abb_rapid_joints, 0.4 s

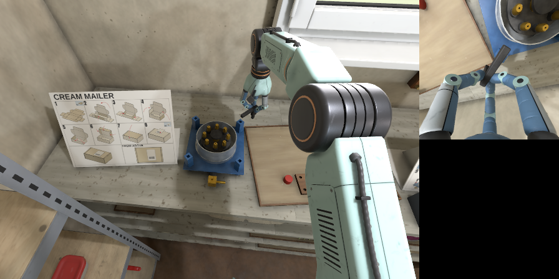R joints -24 51 50 -4 72 -31, 611 262 1007, 3 -2 -100, 55 83 -1, 6, tips 0 -17 146, 6 6 142, -6 6 142. Torso joints 302. Base. Camera 40 235 1545, 56 20 -81, 33 -94 0
MoveAbsJ [-23.8,51.4,50.1,-4.5,72.4,-31.3], vmax, fine, tool0;
g_MoveTo 6.5;
Set_thumb [0.0,-16.8,145.9];
Set_index [6.4,6.0,141.8];
Set_middle [-5.5,6.0,141.8];
Set_torso [301.9];
Set_base [0.0,0.0,0.0];

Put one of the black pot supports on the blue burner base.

MoveAbsJ [-27.0,55.2,45.2,-4.3,73.5,-30.3], vmax, fine, tool0;
g_MoveTo 0.0;
Set_thumb [0.0,-2.0,138.5];
Set_index [-1.9,-2.0,135.1];
Set_middle [3.6,-2.2,135.1];
Set_base [0.0,-0.2,0.0];
